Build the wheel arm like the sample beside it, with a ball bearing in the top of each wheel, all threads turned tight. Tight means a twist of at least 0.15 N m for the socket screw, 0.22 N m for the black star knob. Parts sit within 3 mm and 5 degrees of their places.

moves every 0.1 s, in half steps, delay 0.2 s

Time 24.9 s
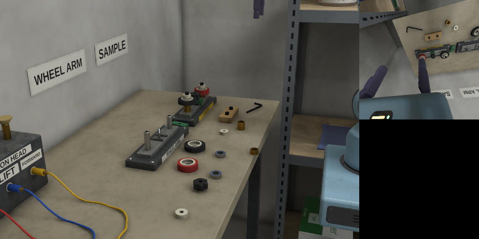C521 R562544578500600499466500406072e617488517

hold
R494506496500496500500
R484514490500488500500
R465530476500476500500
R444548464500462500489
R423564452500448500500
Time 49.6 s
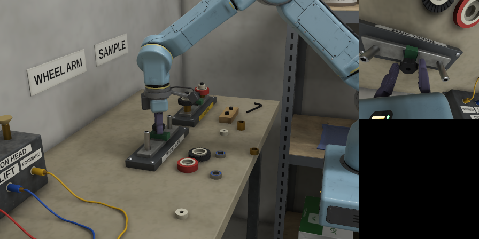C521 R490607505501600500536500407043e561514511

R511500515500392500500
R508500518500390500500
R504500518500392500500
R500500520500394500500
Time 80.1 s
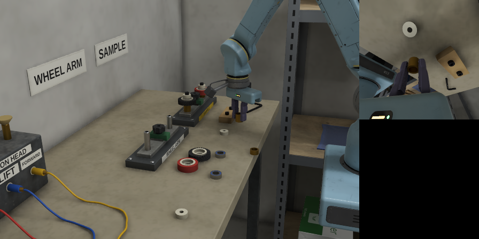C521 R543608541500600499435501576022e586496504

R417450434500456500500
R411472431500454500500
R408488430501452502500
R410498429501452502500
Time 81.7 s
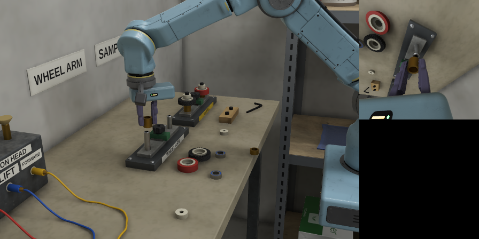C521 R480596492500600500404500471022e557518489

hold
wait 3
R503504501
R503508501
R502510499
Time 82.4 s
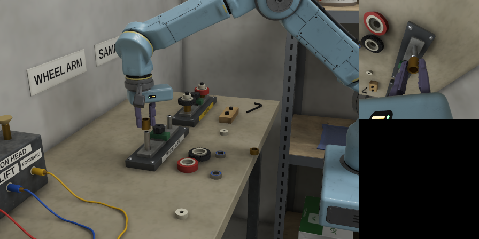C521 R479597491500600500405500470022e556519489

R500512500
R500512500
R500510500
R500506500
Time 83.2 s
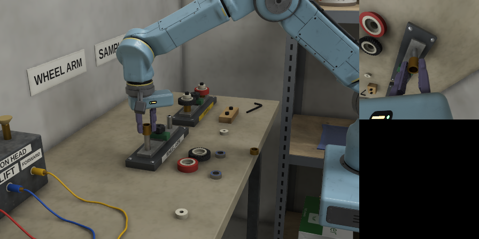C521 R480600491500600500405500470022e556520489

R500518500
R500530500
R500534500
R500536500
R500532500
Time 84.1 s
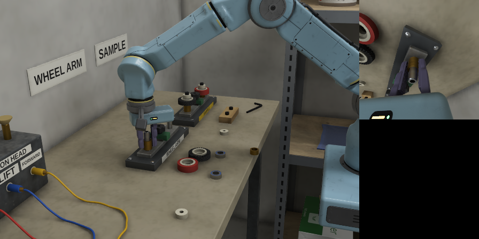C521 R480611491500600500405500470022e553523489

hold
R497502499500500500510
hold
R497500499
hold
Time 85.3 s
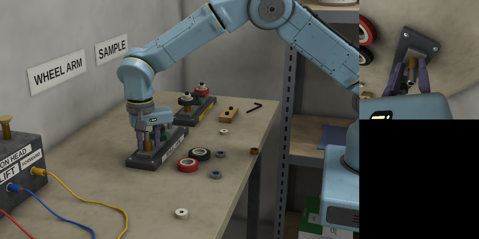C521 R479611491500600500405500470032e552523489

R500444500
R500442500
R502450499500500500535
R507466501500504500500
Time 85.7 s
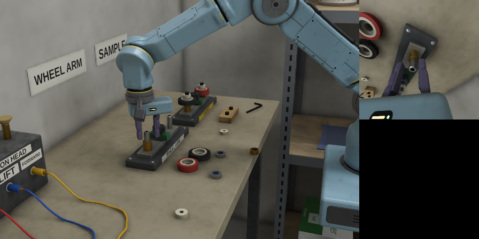C521 R479601491500600500405500470032e556520489

R515484504500512500500
R527496507500522500500
R542500510498532501500
R557506514498544501500
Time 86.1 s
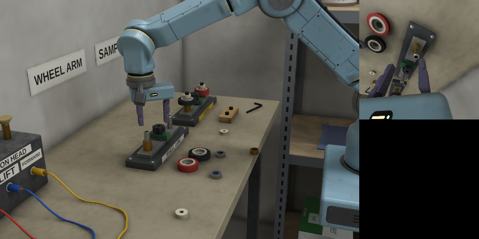C521 R481595492500600500403500474060e558517489

R565514517500550500500
R569532517500552500500
R567550518499552498500
R560560516499546498500
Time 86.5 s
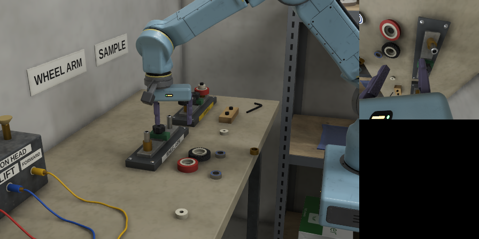C521 R494597495499600500401499510067e568509487

R550562512500538500500
R535548508500528500500
R520528506500516500500
R510514502
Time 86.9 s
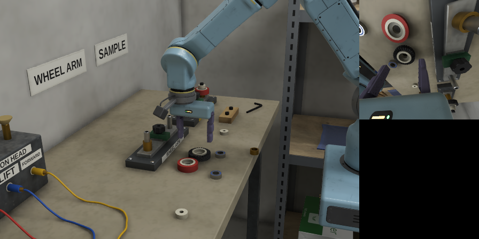C521 R507610498499600500409499542067e569508485

hold
hold
hold
hold
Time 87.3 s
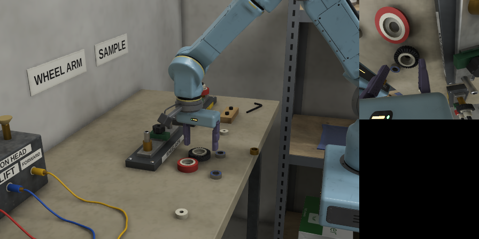C521 R508613498499600500411500546067e569508485

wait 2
R500508504501510497500
R499516507501518497500
R498524505500514500500
R499526503
R500524500
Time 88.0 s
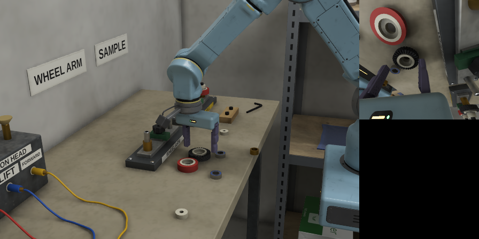C521 R508615499501600500415500553067e567510484

R500516500
R502506499
R504502498
hold
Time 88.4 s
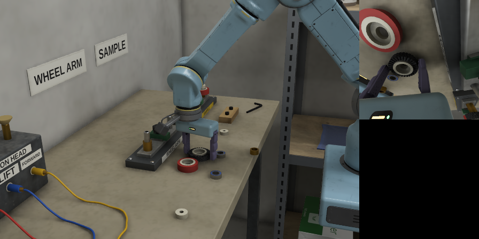C521 R508620499500600500416500554067e565512484

hold
R500500500500500500460
R500500500500500500460
R500500500500500500460
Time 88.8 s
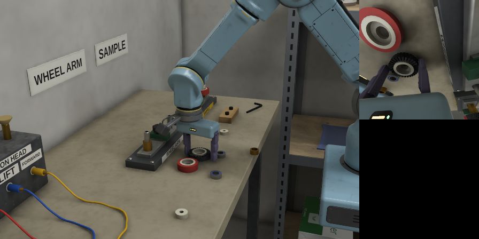C521 R509620499500600500416500554067e565511484

R500500500500500500460
R500500500500500500490
R500500500500500500490
R500500500500500500490
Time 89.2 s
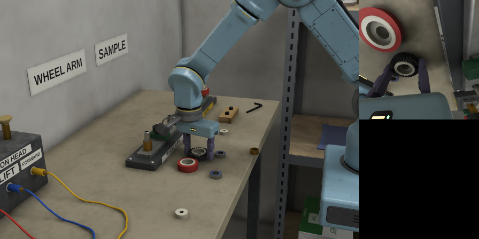C521 R509620499500600500416500554056e565511484

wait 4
R500490500
R499478498500498500500
R492458497500494500500
R483440497500488500500
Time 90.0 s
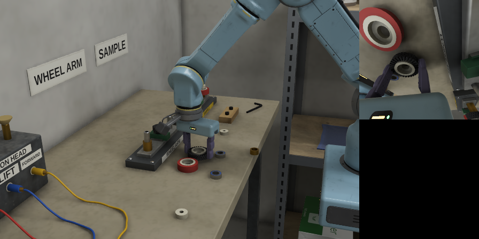C521 R509618499500600500416500554055e566511484

R468424493500476500500
R452420487500464500500
R435434483500452500500
R425452479500444500500
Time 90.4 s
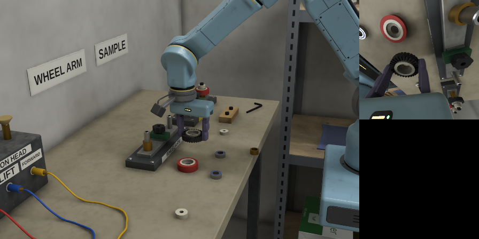C521 R502602497500600500407500538055e570507486

R420472479502440499500
R422488479500442500500
R432500481500448500500
R444506484501458502500
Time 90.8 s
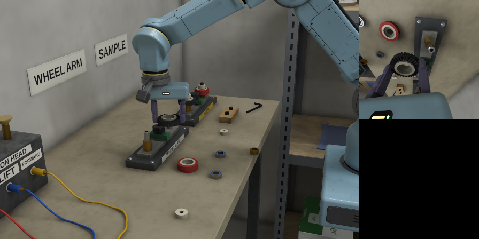C521 R487595493501600500400501500055e564512487

R462510489499472503500
R478514495498484501500
R490510498500492500500
R497506497
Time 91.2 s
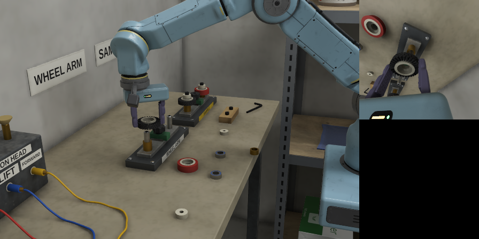C521 R476597490500600500404500471055e554522489

hold
hold
hold
hold
hold
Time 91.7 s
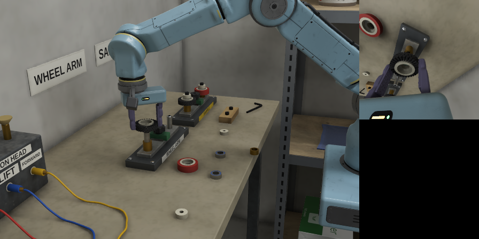C521 R475597490500600500405500470055e553522489

R500502500
R500506500
R500510500
R500510500
R500510500
R500510500
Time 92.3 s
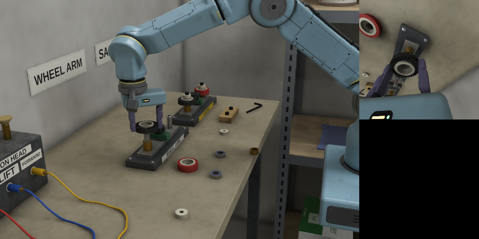C521 R475599490500600500405500470055e553523489

R500508500
hold
hold
hold
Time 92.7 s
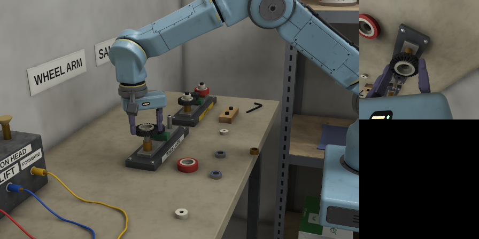C521 R475601490500600500405500470055e553523489

R500514500
R500526500
R500526500
R500518500
hold
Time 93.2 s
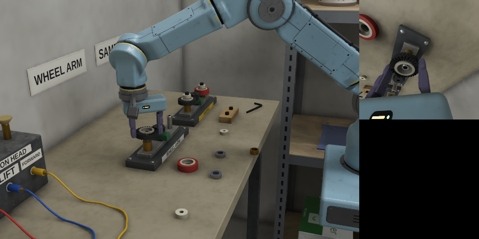C521 R475604490500600500405500470055e552524489

hold
hold
R497500499500498500510
R497500497500498500509
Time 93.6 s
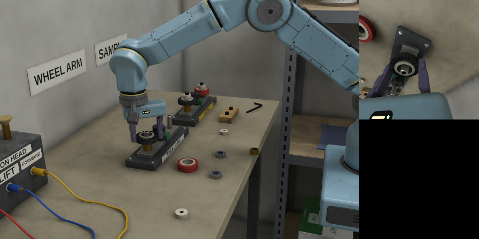C521 R475606490500600500405500470055e551525489

R497500499
hold
hold
hold
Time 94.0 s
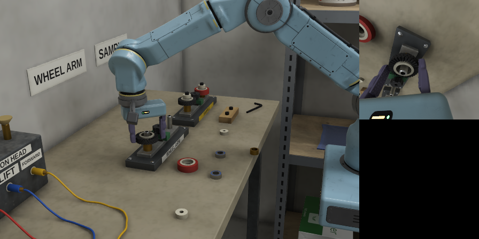C521 R475606490500600500405500469065e551525488

hold
R500490500
R500478500
R500462500
R502452499
R512458501
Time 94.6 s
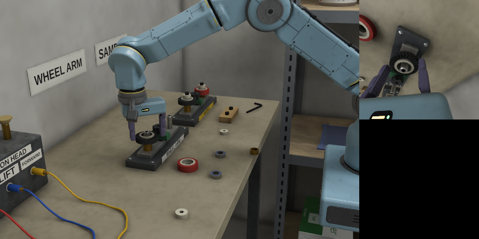C521 R475603490500600500405500470065e552524489

R526470504500500500473
R549486506
R573498506
R596510509
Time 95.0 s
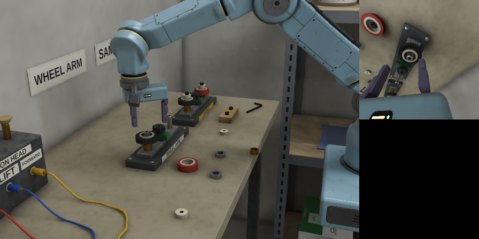C521 R478595490500600500405500470063e556520489

R611522511
R616542513
R616562513
R604570512
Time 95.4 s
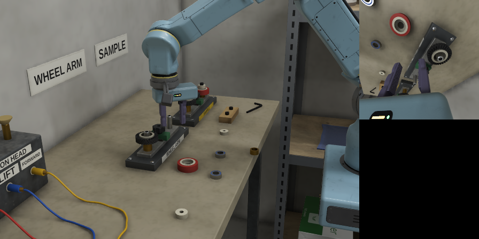C521 R500598492500600500405500470038e573505490

R583562508500500500500
R558548506
R536530506
R516512501
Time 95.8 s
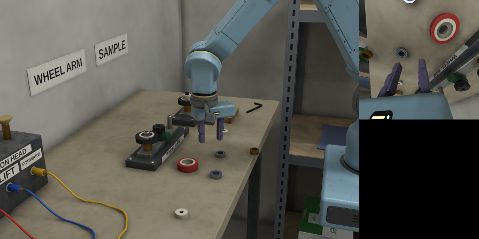C521 R521612495499600500405499470038e578501491

R504504500
R500500500
hold
hold
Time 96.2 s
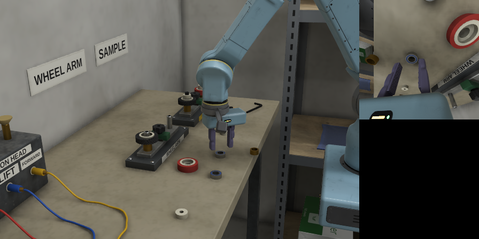C521 R525615495499600500405500470038e578501491

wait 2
R500508500
R501516502
R501520502
R500516500
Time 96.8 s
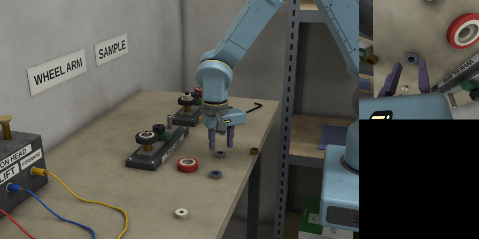C521 R525616495500600500405500470038e577502491

R500512500
R500508500
R503504501
R504502500
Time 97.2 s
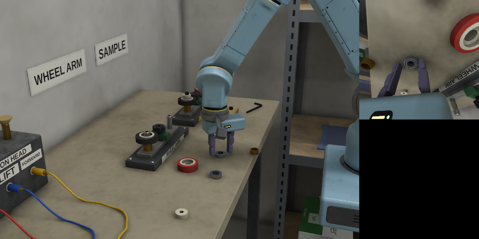C521 R524619495500600500405500470038e575503491

R503500501
hold
R500500500500500500463
R500500500
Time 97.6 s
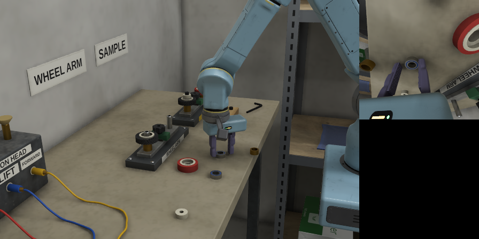C521 R525619495500600500405500470038e575503491

hold
hold
hold
hold
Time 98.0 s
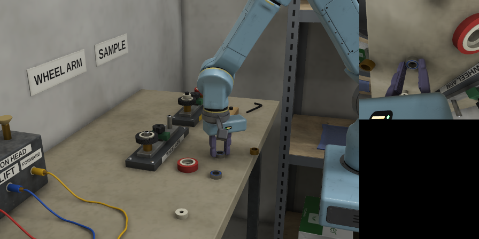C521 R525619495500600500405500470027e575503491

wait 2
R500494500
R498484501
R491472500
R477460497
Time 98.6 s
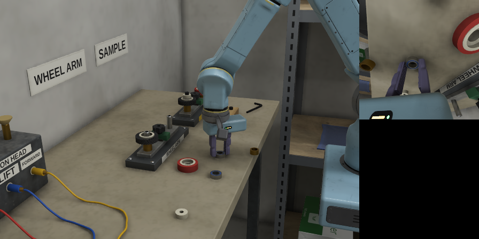C521 R525619495500600500405500470026e575503491

R454446495
R431438494
R410436491
R397438490
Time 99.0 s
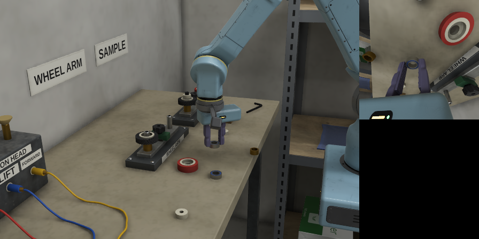C521 R518608495500600500405500470026e577502491

R392448490
R390460491
R405482490500500500500
R424498493
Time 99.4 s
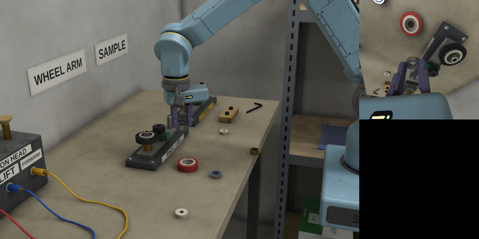C521 R495596493500600500405500470026e566510490

R446512496
R468518497
R486512498
R495504498
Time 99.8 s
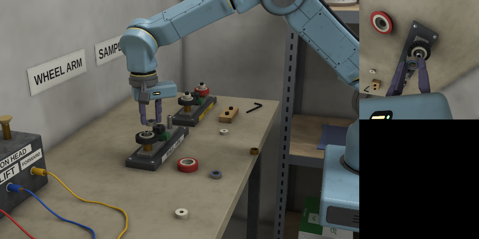C521 R480596492500600500405501470026e557519489

hold
hold
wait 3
R500504500
R499508498
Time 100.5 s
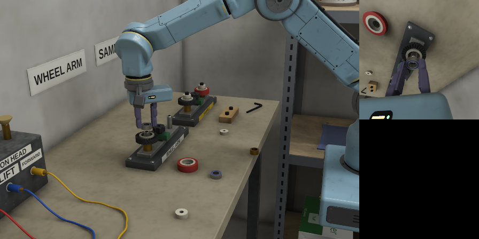C521 R479597491500600500405500470026e556519489

R499512498
R500512500
R500514500
R500514500
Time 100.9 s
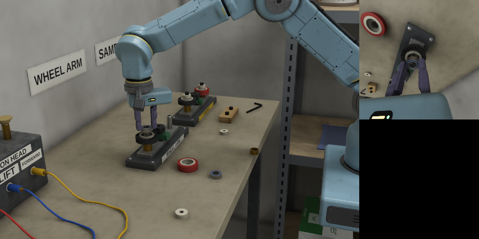C521 R479599491500600500405500470026e556520489

R500512500
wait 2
R500504500
R500500500500500500510
R500498500500500500508
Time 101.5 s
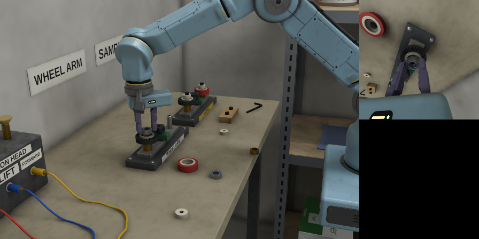C521 R479600491500600500405500470026e555520489

hold
hold
hold
R500498500
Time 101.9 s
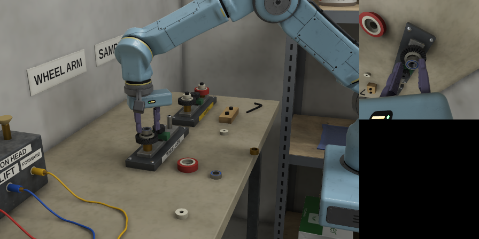C521 R479600491500600500405500470034e555520489

R497494499
R497490499
R500488500
R505492502
R508498503
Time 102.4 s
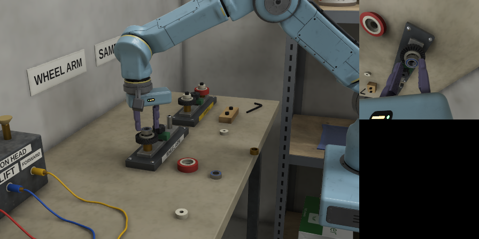C521 R479598491500600500405500470034e556520489

R507500501
hold
hold
R500500500500500500485
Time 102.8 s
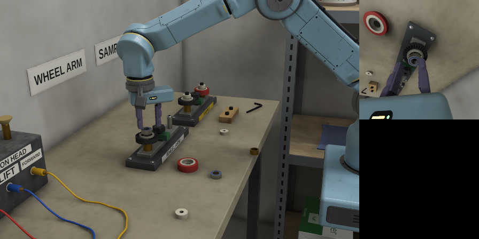C521 R480597491500600500405500470034e557519489

hold
hold
hold
R500502500
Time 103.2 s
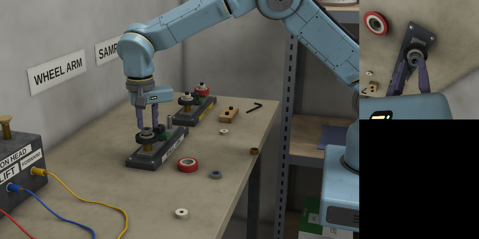C521 R480597491500600500405500470020e557519489

R500506500
R500512500
R500518500
R500524500
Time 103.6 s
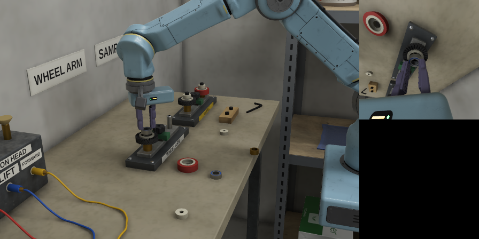C521 R480599491500600500405500470019e556519489

R500536500
R500544500
R500544500
R500538500
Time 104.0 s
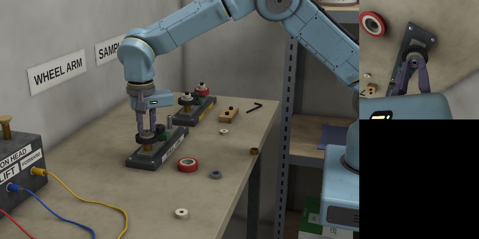C521 R480602491500600500405500470019e555520489

R500542500
R500544500
R500546500
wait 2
R500540500
R500534500
R500522500
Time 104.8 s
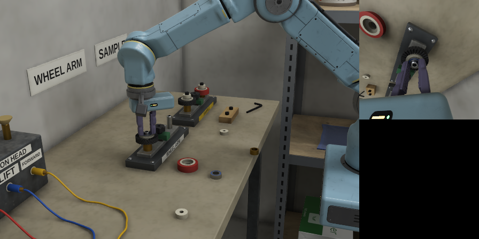C521 R480602491500600500405500470019e555520489

R500506500
R500486500
R501466497
R504460489
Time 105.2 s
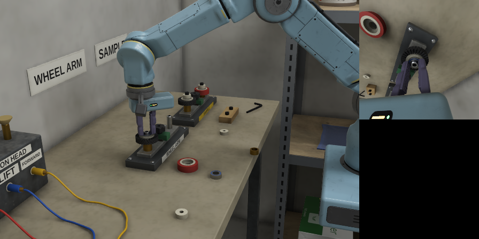C521 R480602491501600500405501470019e556520489

R508470474500500500515
R514484449
R521494426
R530508403
